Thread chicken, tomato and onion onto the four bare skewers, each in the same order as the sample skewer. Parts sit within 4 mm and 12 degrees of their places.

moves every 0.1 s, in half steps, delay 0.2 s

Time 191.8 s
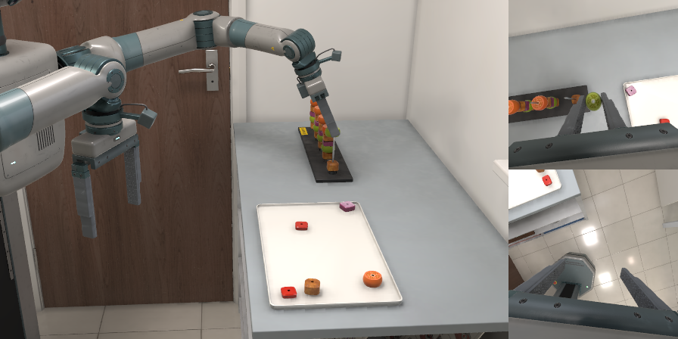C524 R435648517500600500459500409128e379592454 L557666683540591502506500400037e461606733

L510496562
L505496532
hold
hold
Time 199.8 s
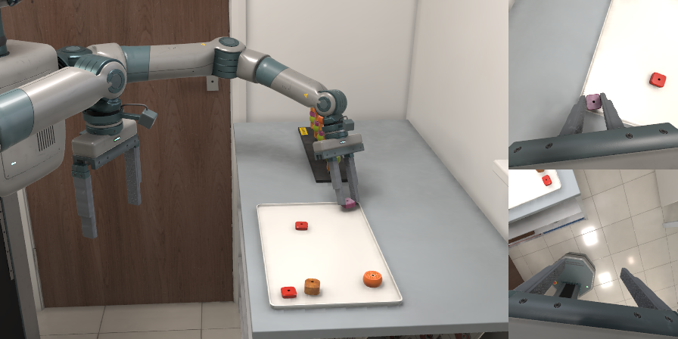C524 R435648517500600500459500409128e379592454 L563701641519591464412500453033e479621708

L494426570500456500500
L494434575500452500500
L494438578500450500500e466468547
L493440579500448500500e465472546
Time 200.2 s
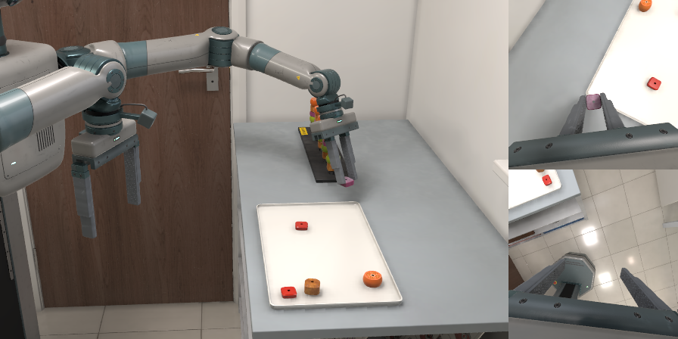C524 R435648517500600500459500409128e379592454 L563688651527591470425500434033e474614718

L493438579500448500500e469474540
L492440581500448500500e467476538
L492440581500450500500
L494442582500450500500
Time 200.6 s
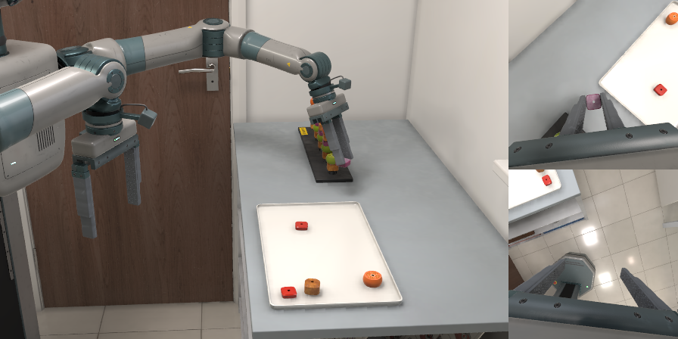C524 R435648517500600500459500409128e379592454 L562679664534591478446500416033e468609726

L494444582500448500500
L493444584503448499500
L492448585503448499500
L492450588500448500500
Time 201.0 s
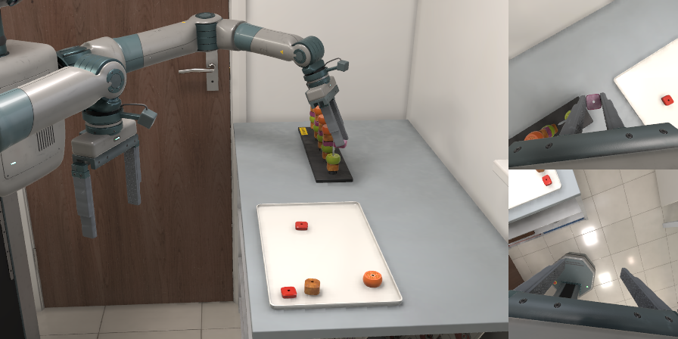C524 R435648517500600500459500409128e379592454 L561671677539591488471499404033e463607731

L492460588500450500500
L493474579500458500500
L492490567502470501500
L494498546502482501500
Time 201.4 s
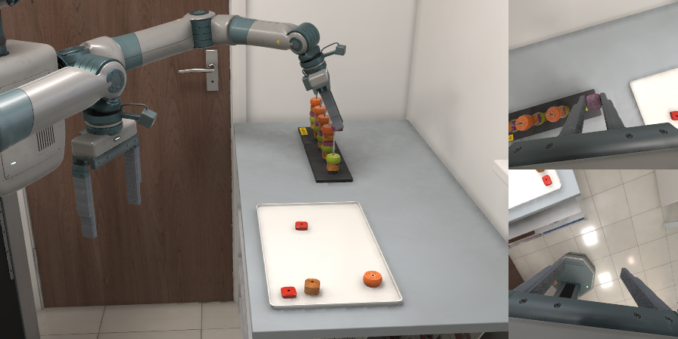C524 R435648517500600500459500409128e379592454 L560664690541591499498499400033e459606735

hold
hold
hold
hold
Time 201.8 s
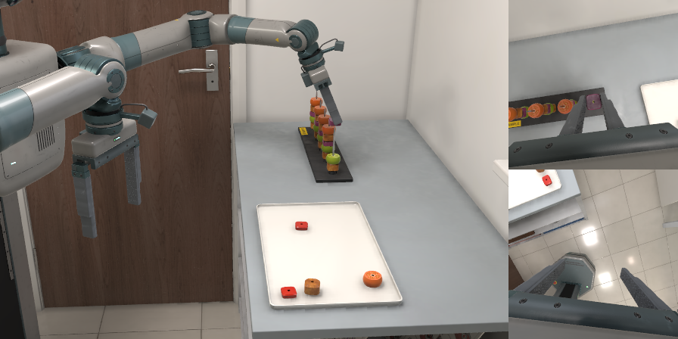C524 R435648517500600500459500409128e379592454 L560664696540592502505500400033e458607736

L497504498
L497512498
L497524498
L498536499
L497556501
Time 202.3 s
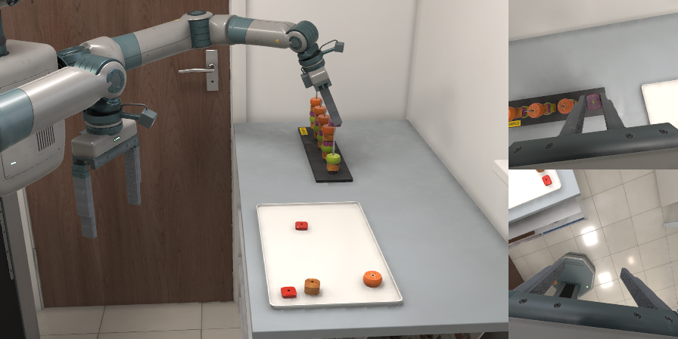C524 R435648517500600500459500409128e379592454 L560666696540592502505500400033e458607736

L498576499e505514496
L496592499e505516496
L496594499499500497500
L496580499
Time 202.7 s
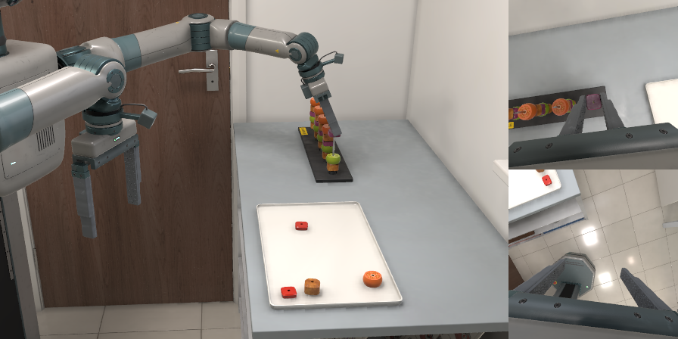C524 R435648517500600500459500409128e379592454 L560677696540592502505500400033e458610736

L497560501499500497514
L498534499500500500500
hold
hold
